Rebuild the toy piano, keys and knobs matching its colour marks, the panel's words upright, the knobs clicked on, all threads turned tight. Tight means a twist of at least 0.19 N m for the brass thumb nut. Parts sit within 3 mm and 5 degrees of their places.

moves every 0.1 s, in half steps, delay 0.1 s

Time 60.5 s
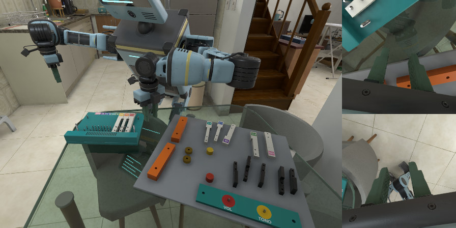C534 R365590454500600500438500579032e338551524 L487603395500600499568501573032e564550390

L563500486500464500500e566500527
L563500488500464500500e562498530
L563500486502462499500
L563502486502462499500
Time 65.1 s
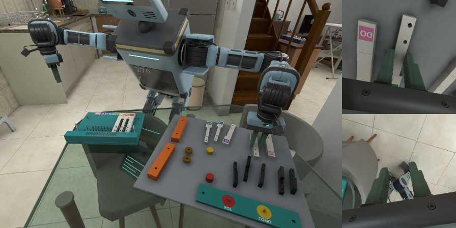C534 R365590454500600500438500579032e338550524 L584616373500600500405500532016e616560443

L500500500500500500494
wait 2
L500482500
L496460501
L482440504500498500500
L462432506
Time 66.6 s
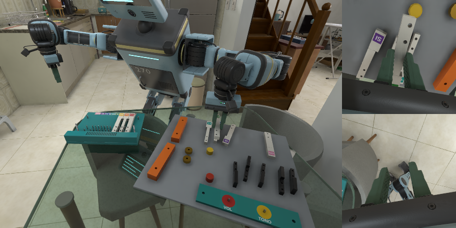C534 R365590454500600500438500579032e338550524 L541600382500600500403500523016e606556422

L393500520501492502500e447482429
L395498520500492500500e438484428
L395500520500494500500e430484428
L395500520501494502500
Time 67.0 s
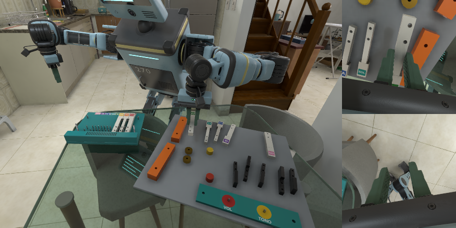C534 R365590454500600500438500579032e338551524 L515600387500600500402500517016e592553406

L395500520501492502500
L395500520500492500500
L395500520500494500500e405482447
L395500520498494501500
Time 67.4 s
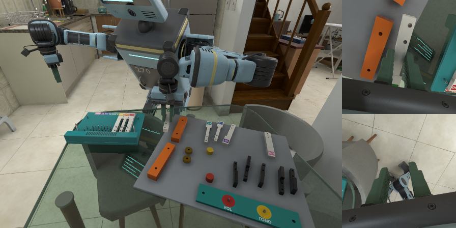C534 R365590454500600500438500579032e338551524 L494601391500600501401500513016e571550393

L395498520499494503500
L395500520501494502500
L395500520500494500500
L393500520498492501500
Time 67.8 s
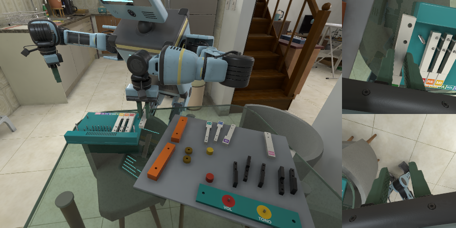C534 R365589454500600500438500579032e338551524 L471600396500600500400500508016e548548386

L397502519499492503500e397494494
L401506520501494502500e401496501
L411512517501496502500e413500505
L423522515500496500500
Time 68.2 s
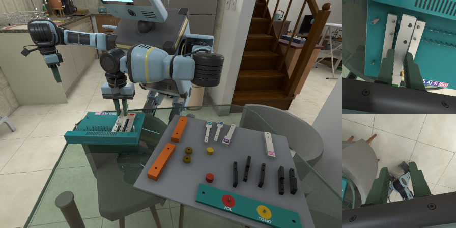C534 R365590454500600500438500579032e338551524 L449602400499600500400499503016e526547386

L448528509
L472530505499498503500
L490520501
hold
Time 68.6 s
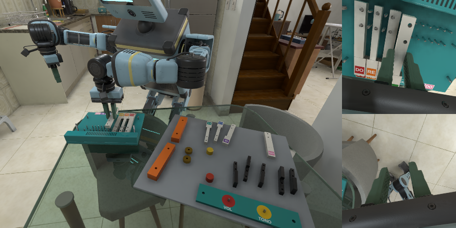C534 R365590454500600500438500579032e338551524 L441607402499600500400499501016e518550387

L500500500
hold
L500500500
L500506500
L500512500503502501500
L500512500
